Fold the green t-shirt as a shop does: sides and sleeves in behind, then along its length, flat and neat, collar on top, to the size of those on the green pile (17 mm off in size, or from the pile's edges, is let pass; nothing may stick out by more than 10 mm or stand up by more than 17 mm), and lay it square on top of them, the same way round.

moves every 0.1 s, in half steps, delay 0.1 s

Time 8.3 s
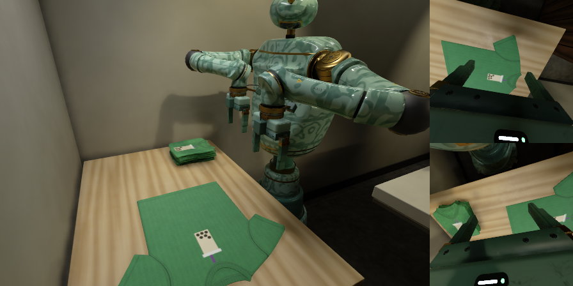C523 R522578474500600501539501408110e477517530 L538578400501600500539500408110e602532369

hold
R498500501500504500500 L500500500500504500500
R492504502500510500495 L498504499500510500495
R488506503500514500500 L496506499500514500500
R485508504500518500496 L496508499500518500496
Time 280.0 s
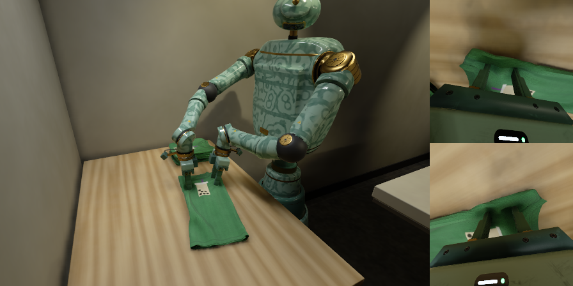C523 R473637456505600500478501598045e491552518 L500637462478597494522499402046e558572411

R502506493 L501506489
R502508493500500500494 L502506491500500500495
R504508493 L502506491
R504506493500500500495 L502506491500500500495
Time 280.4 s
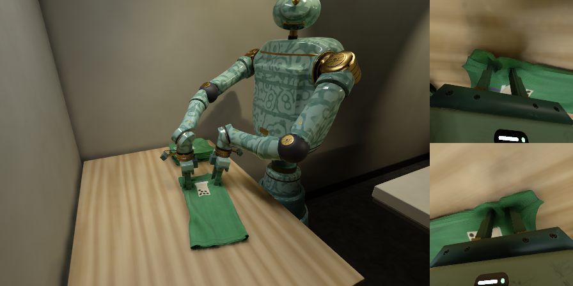C523 R473637454505600500478501598035e492552516 L500637461478597495522500402036e559572410

L501506489
R503508495499500498494 L502506491500500500494
R502508493 L502506491
R502506493500500500494 L502508491499500498494
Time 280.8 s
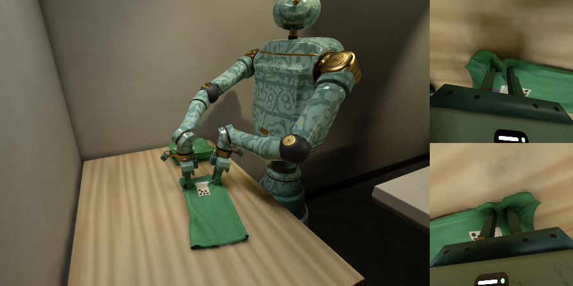C523 R473637453505600500478501598025e493552515 L500637460478597495522500402025e559572409

R504506493 L501506489
R502508493500500500494 L501506489500498500494
R502508493 L503506489
R502506493500500500492 L504506491498500499492
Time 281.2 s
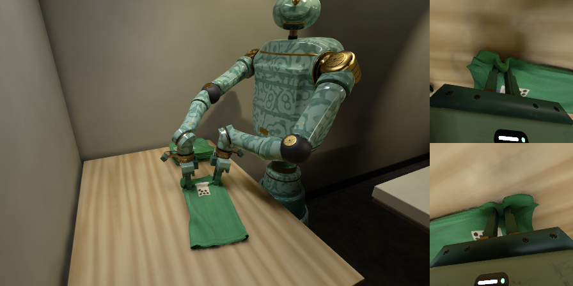C523 R474637452505600501478501598015e495552512 L500637458477597495522500403016e560572408

R504506491498500501492 L503508489498500499492
R502508493500500500495 L501508489499500498495
R501508498500500500495 L502506491499500498495
R499506498
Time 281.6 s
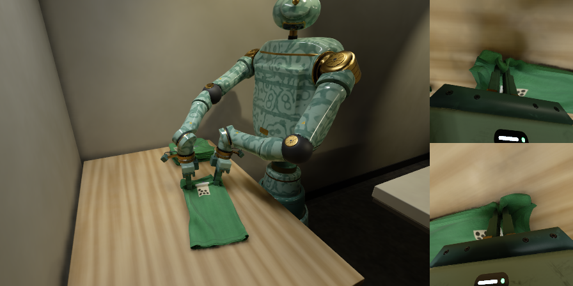C523 R474637450505600500478501598007e496552511 L501637457478597495522500402008e560572407

L501508496
hold
R500508500
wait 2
R499494498499498498500 L502496493500498500500
R499480498501496498500 L502482493502496499500
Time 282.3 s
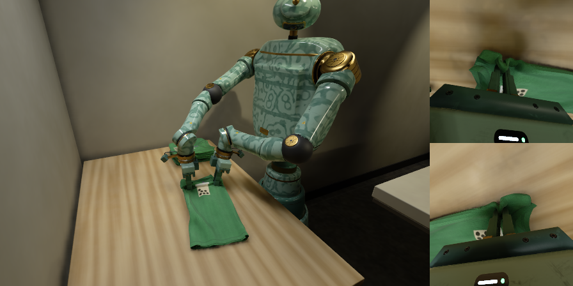C523 R474637450505600500477501597007e496552511 L501637457478597494523499403008e561572407

R499468496502496499500 L502470493
R501460498 L501460496
R501452498 L503454495
R501448496 L501450496
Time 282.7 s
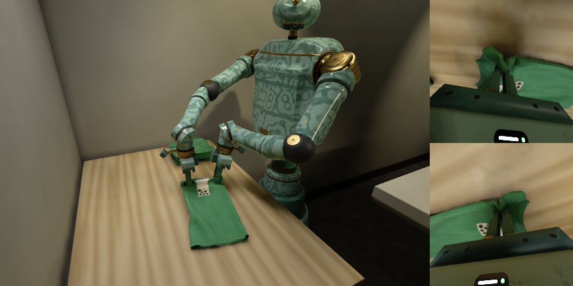C523 R474630449505600501476500597007e493548512 L501631456478597495524500403008e560570405

R498444494 L499444496
R498438494 L499440496
R499434496 L499436496
R499430498 L499432496
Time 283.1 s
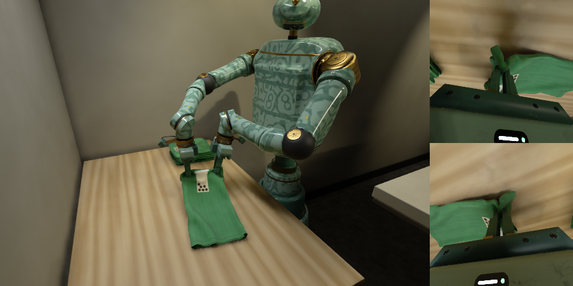C523 R474618448505600501476500597007e489541514 L501619455478597495524500403008e558565402

R496426499499504498500 L497426495499504498500
R492424502499510498500 L496424493499510498500
R491420506500516500500 L494422491499516498500
R488418511500520500500 L491420490500520500500
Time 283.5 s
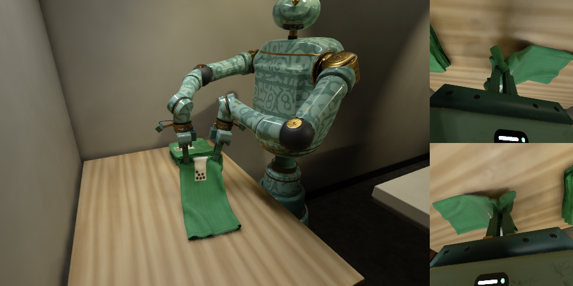C523 R473603448506600500480501598007e485532517 L500603453478597496519500402008e555557398

R485416514500524500500 L489418490500522500500
R484416517501524498500 L488416493498524501500
R482416517501524498500 L482416494498524499500
R478418520500526500500 L479418497499526498500e481454499
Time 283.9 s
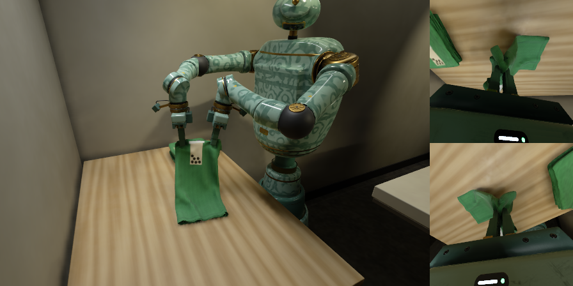C523 R470586451506600500496500600007e481522521 L497586451477597499503500400008e552546394

R475420523500526500500 L473420501500526500500
R472422526502526499500 L471422501500524500500
R468424529502526499500 L466426505500524500500
R467428531500524500500 L463430508500524500500
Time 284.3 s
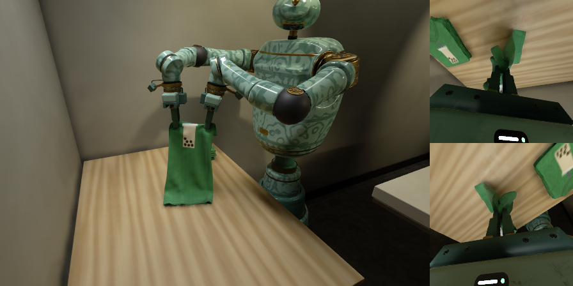C523 R464569456505600499515500599007e479513526 L491570451478597503486500401008e548536395

R465434534500524500500 L459434511500524500500
R462438535500524500500 L456436515500524500500e469470533
R460442537500522500500 L455442516500524500500
R459448540500522500500 L451448519499522502500
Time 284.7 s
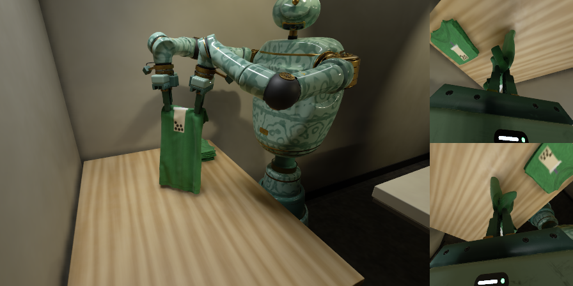C523 R456556463505600498532500595006e479505531 L482556454480598507469501405008e542527400

R457454540500522500500 L450454521499520502500
R455458541502520499500 L448460524499520502500
R455464541502518499500 L448464524501520502500
R457468540500518500500 L448468524501518502500
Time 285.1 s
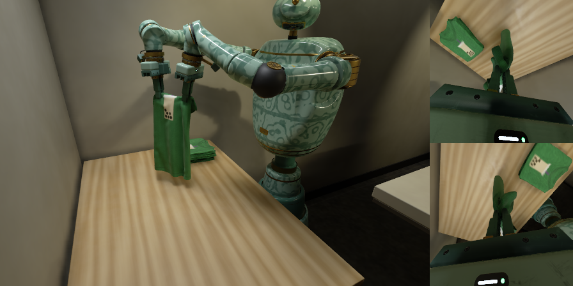C523 R447546471505600498545500589006e479499535 L471547458481598510455500411008e535522409

R459472540500518500500 L448474524500516500500
R459476540501516502500 L451478525498514501500
R462480535501514502500 L453482525499512502500
R465484532500512500500 L456484522499512502500
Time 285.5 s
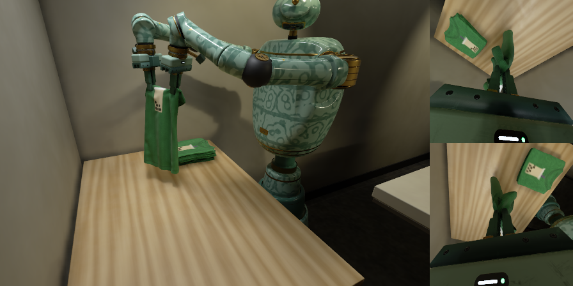C523 R438541479505600497555500583006e479497538 L461542463483598513445501417008e529517422

R468488529502512499500 L462488520499510502500
R472490526502510501500 L468492519499508502500
R483494515 L480496511
R495496505 L492498502501502502500
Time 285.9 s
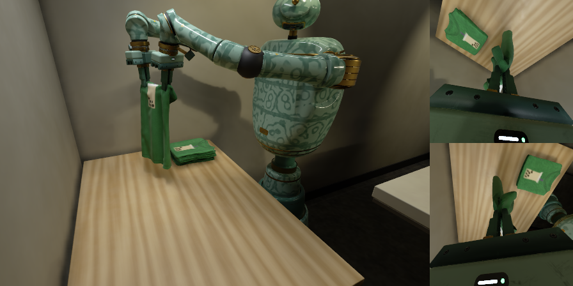C523 R431539484505600497561500579006e479496537 L453539467483598514439501421008e526512435

hold
R502498499
hold
hold
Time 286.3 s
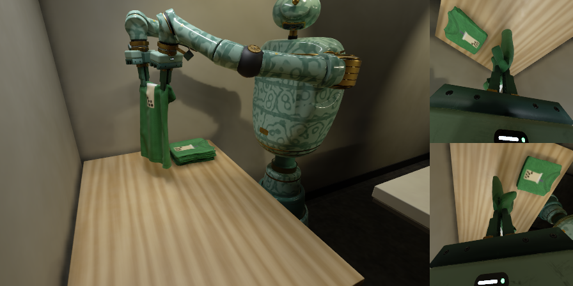C523 R431539484504600497561500579006e479496537 L453539467482597514439500421008e526512436

hold
R502500501
hold
hold
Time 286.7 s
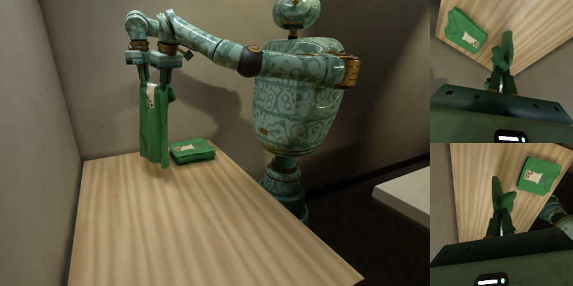C523 R431539484504600497561500579006e479496537 L453539467482597514439500421008e526512436

hold
hold
hold
hold
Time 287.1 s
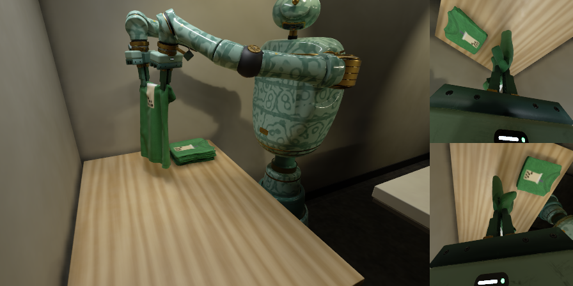C523 R431539485504600497561500579006e479496537 L453539467482597514439500421008e526512436

hold
hold
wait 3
B497501497
B488502490
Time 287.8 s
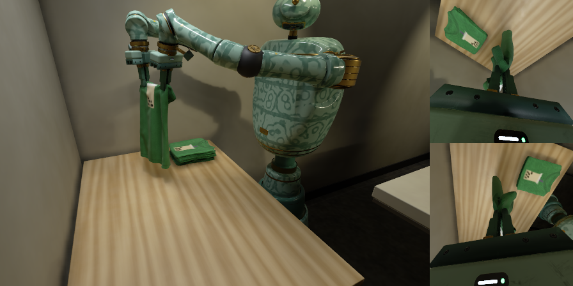C523 R431539484504600497561500579006e479496537 L453539467482597514439500421008e526512436

B477504481
R507494504498500501500 L510494506 B466506471
B456508462
B447510456
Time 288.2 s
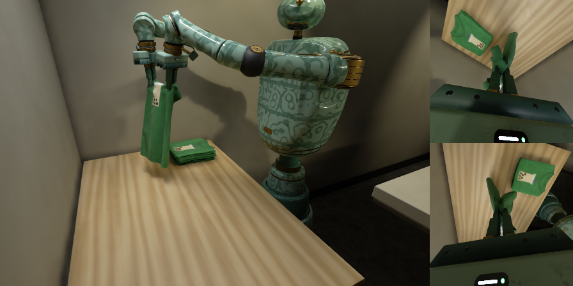C523 R438539494504600497565500576006e489496545 L459540476483597515435501424008e531512442

B441512450
B436513445
R506496500 B433514443
B431514442
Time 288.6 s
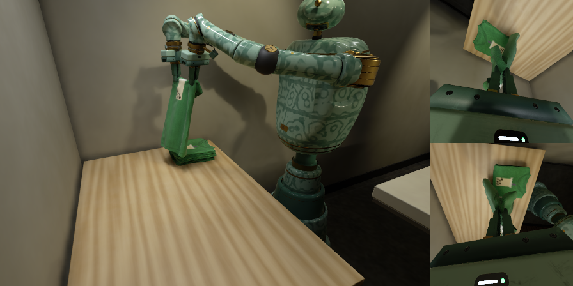C523 R461539521504600496575500566006e519496564 L479540500486597517425500434007e545512456

B432514442
B435513445
B440512449
B447510455
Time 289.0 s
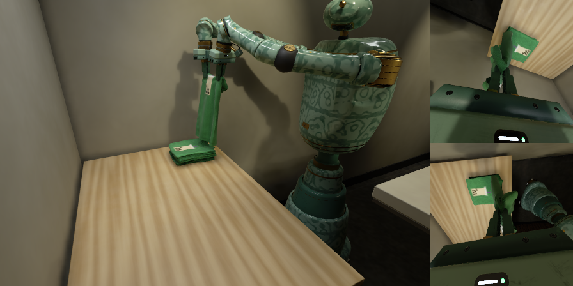C523 R494539548503600495585500553006e557496581 L508539524488597519415500447007e565512469

B455508462
B464506470
B475504479
B487502489
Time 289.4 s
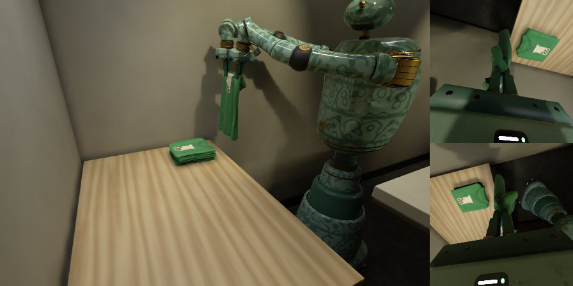C523 R518539563502600495590500543006e584496589 L529539537490597520410500457007e580512477

hold
hold
hold
hold
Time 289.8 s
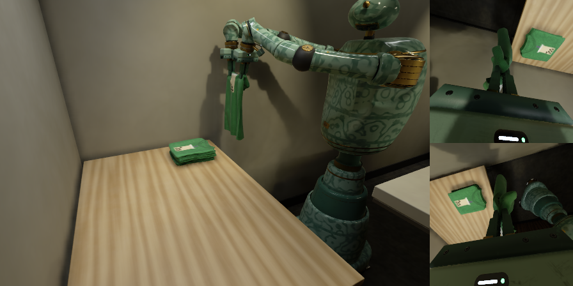C523 R521539565502600495591500541006e589496589 L532540539491597521409500459007e583512478

hold
hold
hold
hold
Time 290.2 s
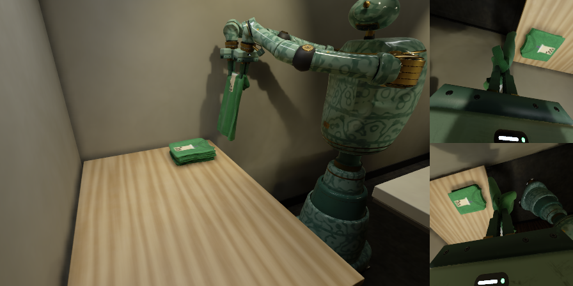C523 R522539565502600495591500541006e589496589 L533539539491597521409500459007e583512478

hold
hold
hold
hold
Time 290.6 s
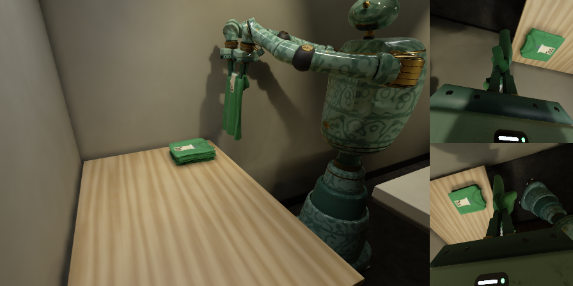C523 R522539565502600495591500541006e589496589 L533539539491597521409500459007e583512478

hold
hold
hold
hold
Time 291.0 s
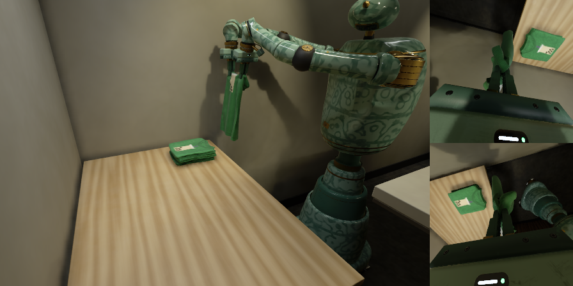C523 R522539565502600495591500541006e589496589 L533539539491597521409500459007e583512478

hold
hold
hold
hold
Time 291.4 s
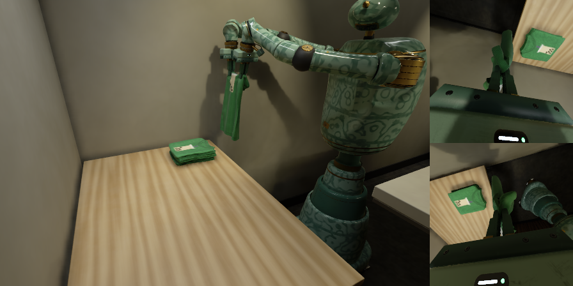C523 R522539565502600495591500541006e589496589 L532539539491597521409500459007e583512478

hold
hold
hold
hold
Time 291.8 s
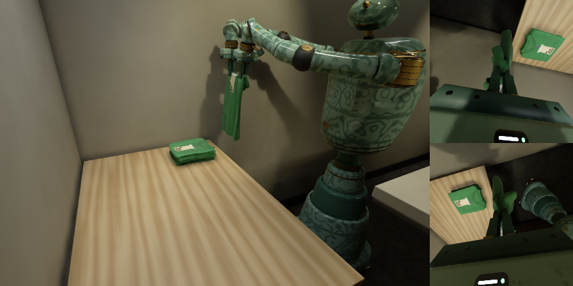C523 R522539565502600495591500541006e589496589 L533539539491597521409500459007e583512478

hold
hold
hold
hold
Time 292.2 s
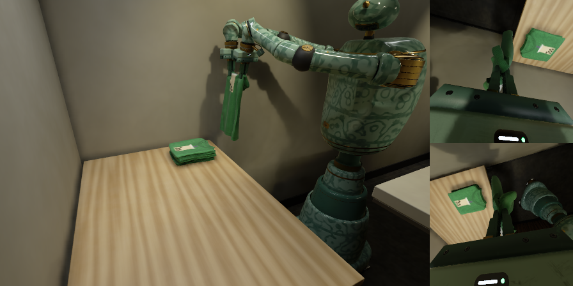C523 R522539565502600495591500541006e589496589 L533539539491597521409500459007e583512478

hold
hold
hold
hold
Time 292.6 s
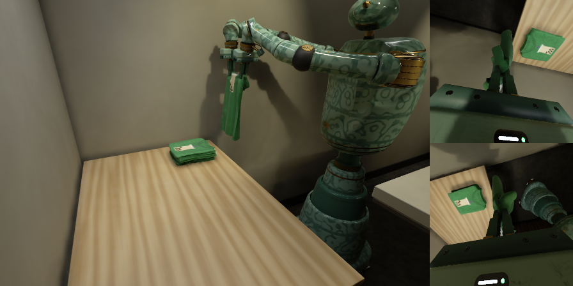C523 R522539565502600495591500541006e589496589 L533539539491597521409500459007e583512478

R502512499500504500500 L502512499500502500500
R501524498 L502528499500506500500
R502540499500504500500 L502542499
R502548499 L502550499
R504560499 L502560501
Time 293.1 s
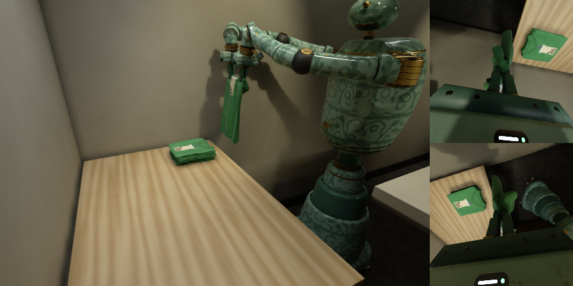C523 R522544565502600495592500539006e589499591 L533544539491597521408500461007e582515477

R504568499 L504568501
R504576499 L504576499
R502582499500498500500 L504582499501498502500
R502588499 L504588499
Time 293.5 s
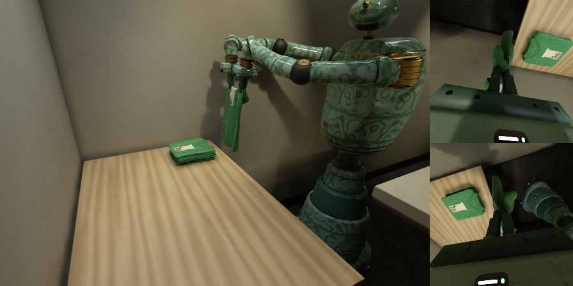C523 R522558565502600495592500539006e588506596 L533559540491598520408500461007e581525474

R504590499 L504592499
R504592499 L504592501
R504592501 L504590501500500500500
R504590501501500502500 L504590499
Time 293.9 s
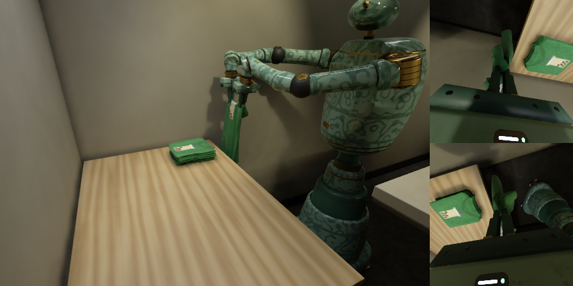C523 R523577565503600495592500540006e587516598 L534578540491597521408500460007e582537472

R502584499 L504586499
R502578499 L504578501
R502572499500498500500 L504572501500500500500
R504564499 L502564499
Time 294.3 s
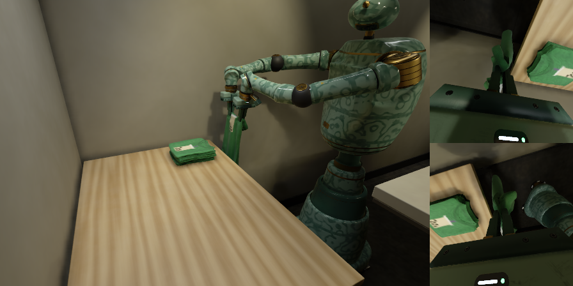C523 R523595565502600495592500540006e587527597 L534596540491597520408500460007e585546473

R502554499 L502556499
R502544499 L502544499
R502534499 L502532501
R502518499 L502518499
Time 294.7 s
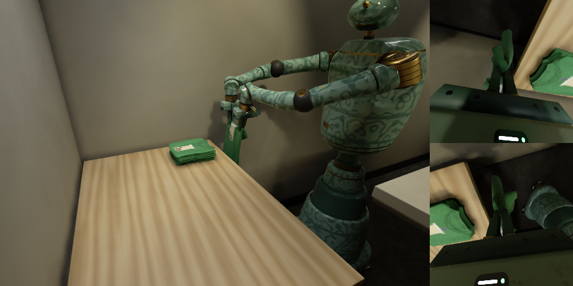C523 R523607565502600495591500541006e587534594 L535608540491598520408500460007e588551474

hold
hold
L502498499500498500500
hold
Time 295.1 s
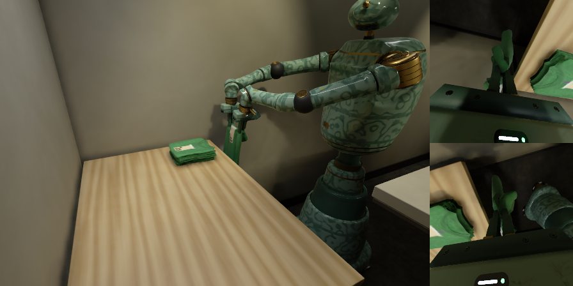C523 R524610565502600495591500541006e587535593 L535611540491597520409500460007e588552475

R500498500
hold
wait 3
B501501500
B503502500
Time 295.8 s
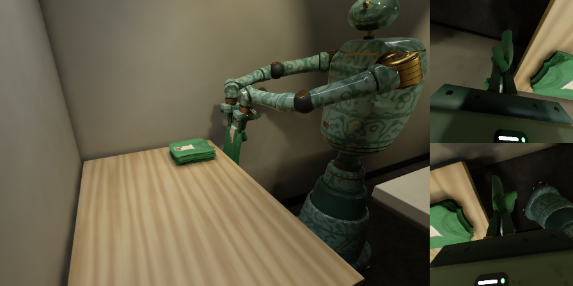C523 R523610565502600495591500541006e587535593 L535611540491598520409500459007e588552475

B505503500
B507504500
B509505500
B510505500
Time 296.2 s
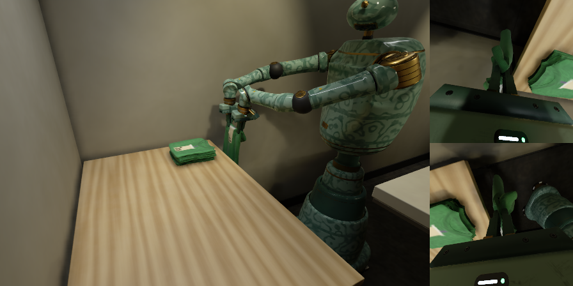C523 R521610563502600495591500541006e584535592 L532611538491598520409500459007e585552473

B511506500
B513507500
B515508500
B516508500
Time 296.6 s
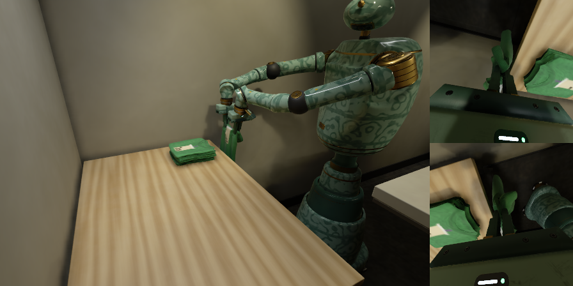C523 R516610561502600495591500541006e581535590 L527610536491598520409500459007e581552471

B517509500
B518510500
B519511500
B520512501
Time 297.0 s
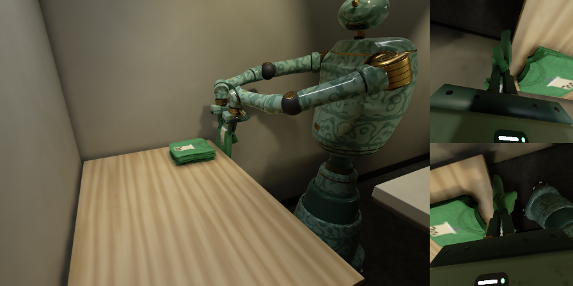C523 R508610557502600495591500541006e572535585 L519611532491598520409500459007e572552467

B522512501
B523512500
B523512500
B524513500
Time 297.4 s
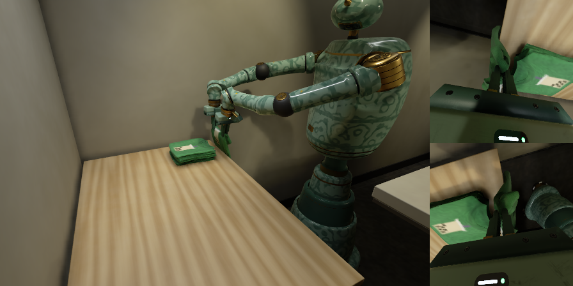C523 R499610553502600495591500541006e564535582 L510611528491598520409500459007e565552463

B525514500
B525514500
B526514501
B526514501
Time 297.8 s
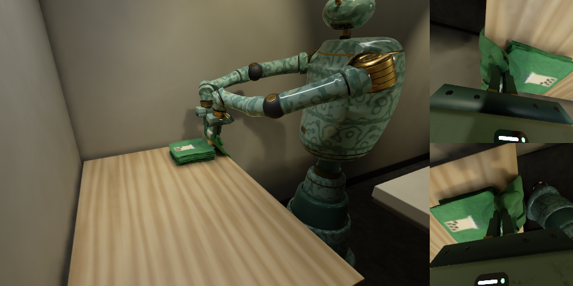C523 R489610547502600495591500541006e554535577 L500611522491597520409500459007e555552458

B526514500
B526515500
B527515500
B527514500
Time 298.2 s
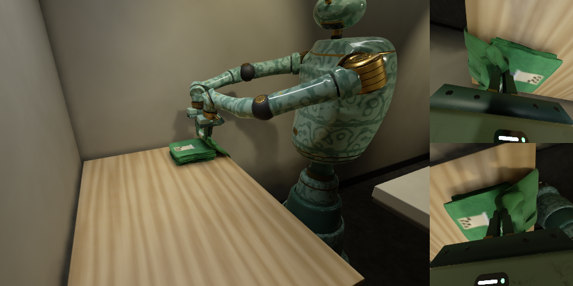C523 R478610542502600495591500541006e543535571 L489611517491598520409500458007e544552453

B526514500
B525514501
B525514501
B525514500
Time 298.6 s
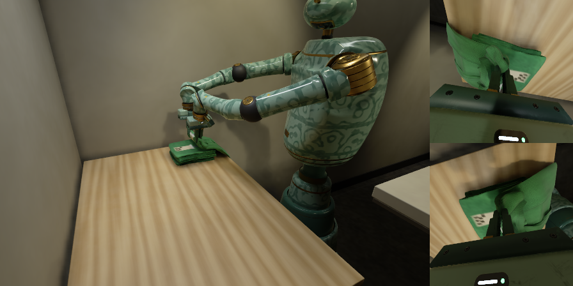C523 R466610536502600495591500541006e532535565 L478611511491598520409500458007e533552447

B524513500
B524513500
B523512500
B522512500
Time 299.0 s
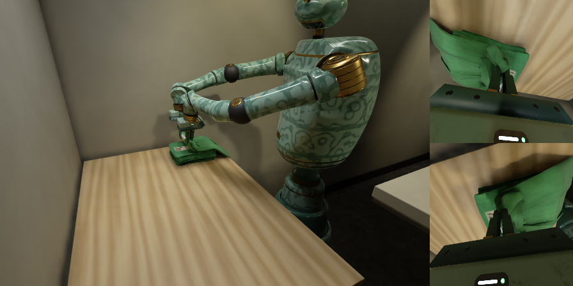C523 R456610531502600495591500541006e521535560 L467611506491598520409500458007e522552442

B520511501
B520511500
B519510500
B517510500
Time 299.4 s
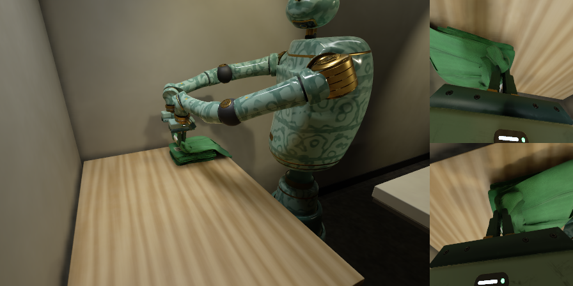C523 R447610527502600495591500541006e512535556 L459611502491597520409500458007e513552438

B516509501
B515508500
B513507500
B511506500
